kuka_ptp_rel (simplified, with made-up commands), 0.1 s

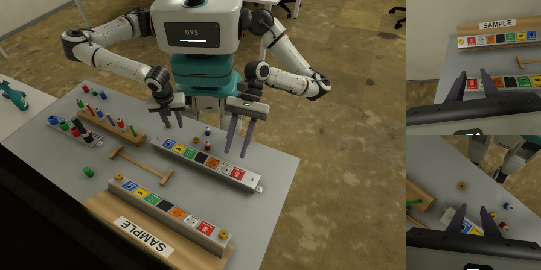R joints 103 21 -105 104 -72 81 -112, 365 -54 83, -16 -3 -99, -19 98 0, 40. L joints 35 47 -29 134 -142 87 40, 511 204 151, 72 -16 -67, -22 -98 0, 40. Torso joints 363. Base. Camera 949 248 771, -61 -20 -77, -20 97 -9

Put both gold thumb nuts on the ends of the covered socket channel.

R: PTP_REL {A1 0.39, A2 1.42, A3 -0.06, A4 3.73, A5 -2.13, A6 -0.23, A7 -4.47}
L: PTP_REL {A1 6.34, A2 -5.47, A3 -6.36, A4 -2.12, A5 -1.07, A6 7.84, A7 7.13}
